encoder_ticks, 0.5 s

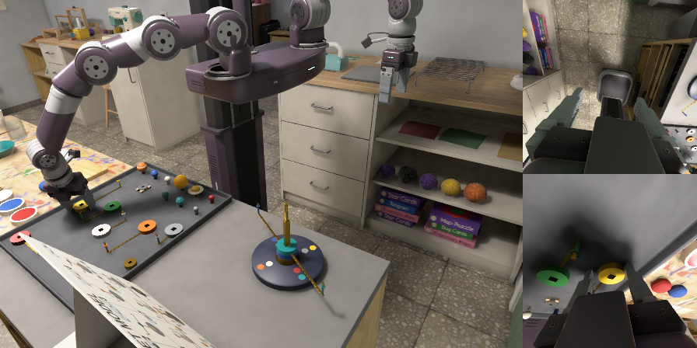R joints 118 90 2 53 -26 44 -53, -229 -581 22, -23 23 -95, -70 -71 0, 58. L joints -12 17 25 108 0 30 12, 395 118 283, 0 0 -100, 0 -100 0, 94. Torso joints 832. Base. Camera 784 -838 621, -60 62 -51, 74 67 -6
3395,3072,2067,2652,1748,2546,1442,58,1916,2239,2329,3282,2049,2391,2180,94,832,0,0,2048

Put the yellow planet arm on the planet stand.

3395,3075,2064,2648,1751,2551,1438,37,1916,2239,2329,3282,2049,2391,2179,94,832,0,0,2048
